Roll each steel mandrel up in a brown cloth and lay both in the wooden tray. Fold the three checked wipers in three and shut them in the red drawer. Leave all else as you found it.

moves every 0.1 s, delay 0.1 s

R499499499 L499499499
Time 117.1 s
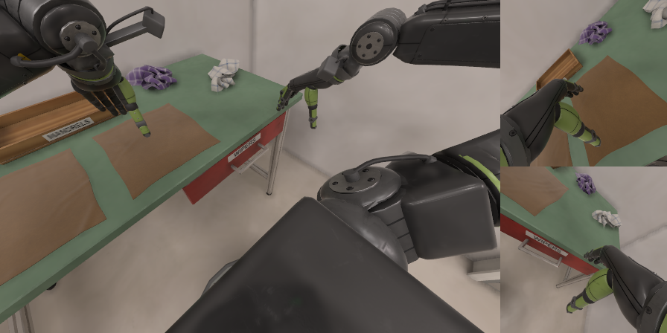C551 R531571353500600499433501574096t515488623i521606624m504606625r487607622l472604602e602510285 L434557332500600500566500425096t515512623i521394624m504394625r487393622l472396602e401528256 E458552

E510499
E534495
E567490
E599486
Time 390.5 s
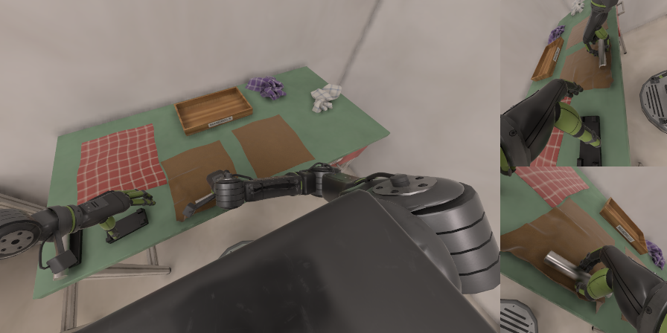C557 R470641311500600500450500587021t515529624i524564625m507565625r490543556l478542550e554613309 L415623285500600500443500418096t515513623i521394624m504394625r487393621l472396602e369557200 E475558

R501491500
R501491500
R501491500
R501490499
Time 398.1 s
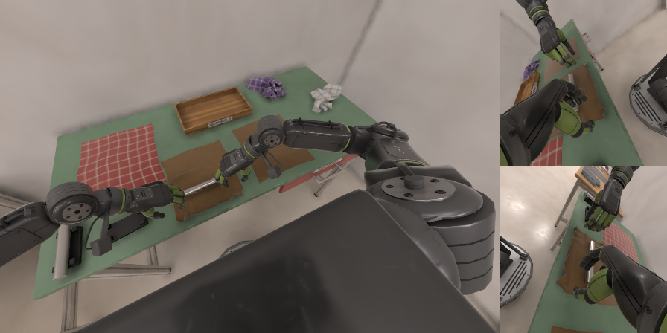C557 R486626315498600499404498473044t515517624i524576625m506576625r490540566l479540560e584585321 L438626292502600501415502448043t515482624i521424625m504424625r488423622l472421609e369565223 E475558

R505499498500495500500 L504500500500501499500
R502499499
hold
hold
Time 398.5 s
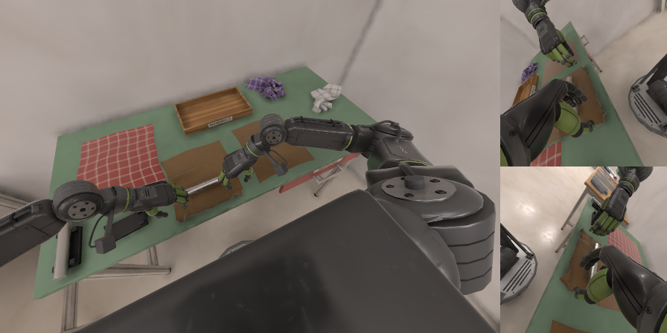C557 R488627314498600499406497465044t515517624i524576625m506576625r490540566l479540560e585584321 L440627292503600501414503450043t515482624i521424625m504424625r488423622l472421609e369565225 E475558

hold
hold
R500500499 L500499499
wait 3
Rt500499500i500502500
Rt500493502i500509502m500505501r500500503l500499501
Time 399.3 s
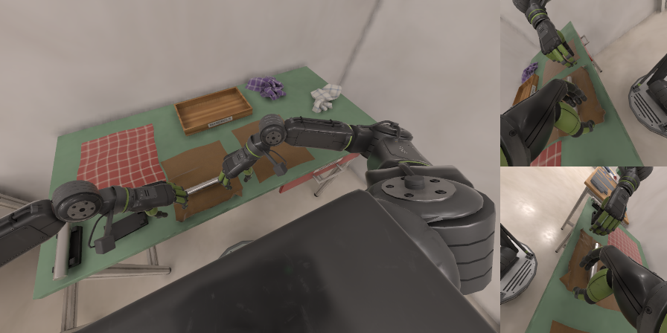C557 R487627314498600499406498465044t515517624i524576625m506576625r490540566l479540560e585585321 L440627292503600501414503450043t515482624i521424625m504424625r488423622l472421609e369565225 E475558

Rt500483501i499519501m499514501r499501525l502497513
Rt501478500i498521499m498521501r496526550l499509538
Rt501478497i498518497m498521499r496552550l493541546
Ri498511498m499516499r498562526l491562527
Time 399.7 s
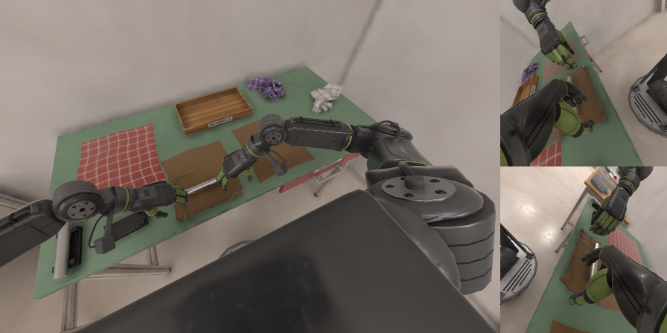C557 R487627314498600499406498465084t515497625i522598626m505594627r488552608l479541590e585585321 L440627292503600501414503450043t515482624i521424625m504424625r488423622l472421609e369565225 E475558

Rl492551504
Rr501518498l499524494
Rr501506499l501510495
Rt500513502i500493501m500493500r500494500l502496502
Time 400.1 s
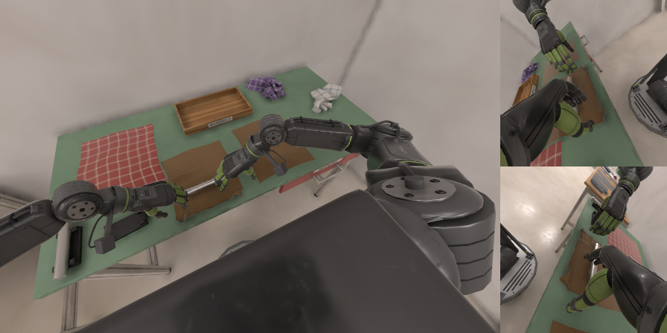C557 R487627314498600499406498465096t515488623i521604625m504606626r487604622l470599605e585585321 L440627292503600501414503450043t515482624i521424625m504424625r488423622l472421609e369565225 E475558

R499501499t500518502i500488501m500488500r500489500 L501501499
R498502498t499516501r500489500 L502502500
R497503497t499511500i501494499m500489500r500489500l501490503 L503503500
R496504497t500512500i501494499m500489500r500489500l500489503 L504503500
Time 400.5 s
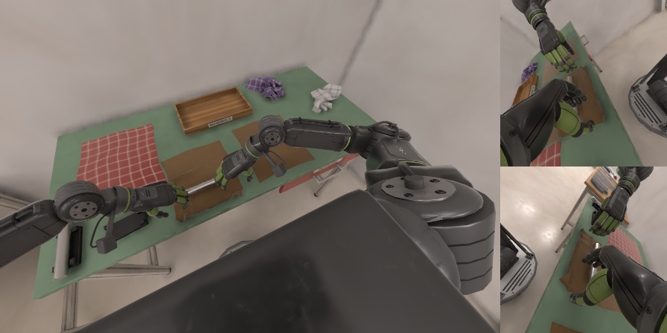C557 R487628314498600499406498465073t515505625i521591626m504595626r487594622l472595607e585585321 L440628292503600501414503450043t515482624i521424625m504424625r488423622l472421609e369566225 E475558

R496504498t500506500i500491500m500489500r500489500l500489501 L504504500
R496504498t500505500i500491500m500488500r500489500 L504504500
R496504497i500491500m500495500r500495500l500496500 L504504500
R496505497t500502500i500496500m500495500r500496500l500497500 L505504500
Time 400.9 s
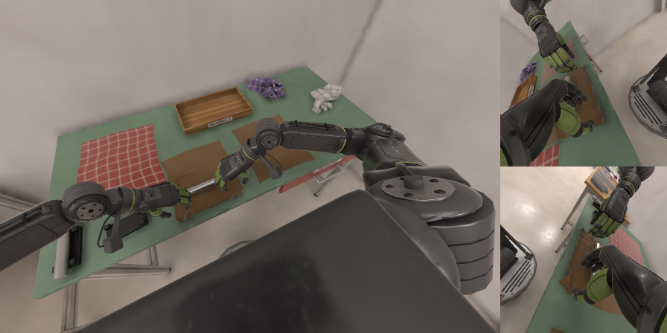C557 R485630314498600499406498465054t515513625i521583626m504582626r487581622l473582609e583587322 L442629293503600501414503450043t515482624i521424625m504424625r488423622l472421609e369567226 E475558

R495505497t500503500i500496500l500497500 L505504500
R495505497i500497499m500497499 L504504500
R496505497t501510499i500493499m500496499 L504504500
R496505498t500501500i500500499m499500500e495501502 L505504500
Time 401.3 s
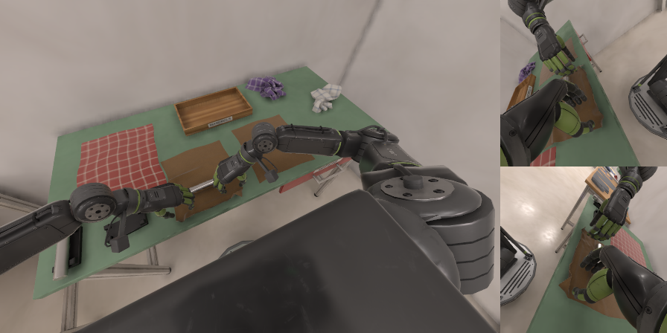C557 R483632313498600499406498465045t515517625i521576626m504577626r487578622l472579609e581589321 L443632293503600501414503450043t515482624i521424625m504424625r488423622l472421609e370568228 E475558

R495504498i500502500m500501500 L504504500
R495503498 L504504500
R496504497 L504504500
R497504497 L504503500
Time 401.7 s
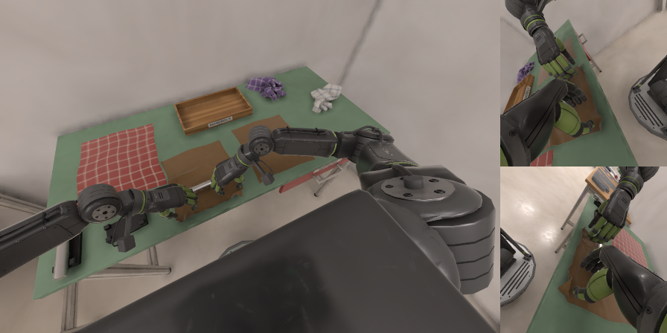C557 R481634312498600499406498465043t515518625i521576625m504576625r487577622l472579609e578590322 L445634293503600501414503450043t515482624i521424625m504424625r488423622l472421609e371570229 E475558

R498503498 L503503500
R498502498 L502502500
hold
L501500499
